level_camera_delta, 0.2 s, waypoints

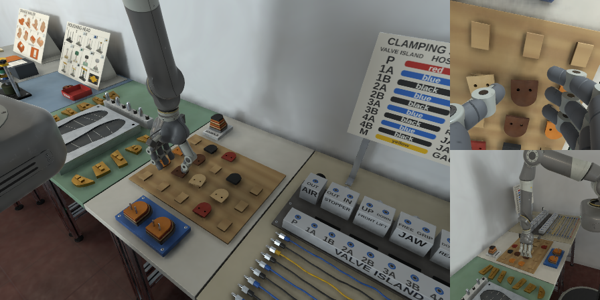R -160 580 692, -1 100 0, -87 -1 49, 55, tips 0 -40 175, 30 38 178, 0 38 178, -30 37 178. Base. Camera 1451, 0 60 80, 100 -1 0

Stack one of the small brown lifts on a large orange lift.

R509512516501499499499t500500500i500500500m500500500r500500500
